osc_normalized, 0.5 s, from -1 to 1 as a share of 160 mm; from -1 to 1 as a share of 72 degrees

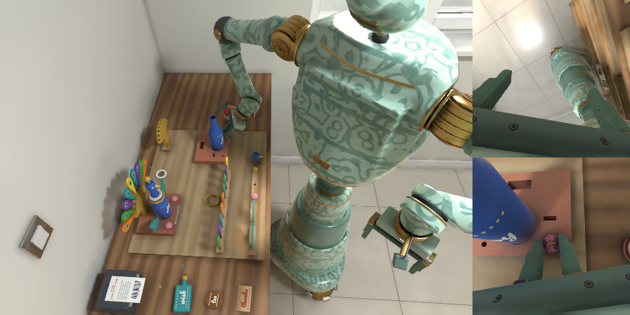R 121 -482 57, 43 -35 -83, -61 -79 1, 22. L 291 288 386, 0 0 -100, 0 -100 0, 110. Base. Camera 709 253 1126, -39 -45 -80, -71 70 -5

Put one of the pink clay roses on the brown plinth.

[-0.007, 0.001, -0.020, 0.000, 0.000, 0.000, 0.38, 0.000, 0.000, 0.000, 0.000, 0.000, 0.000, -1.00, 0.000, 0.000, 0.000]
